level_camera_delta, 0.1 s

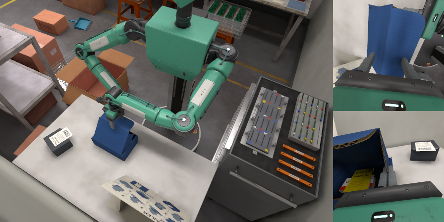R -330 1145 673, -46 18 -87, -88 -1 47, 2. L -225 1034 624, -6 99 -12, 47 13 87, 73. Base. Camera 1249, 4 82 56, 100 -5 0

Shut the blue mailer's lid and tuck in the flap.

R500500500501500500498 L496530491500500500499 B500500500
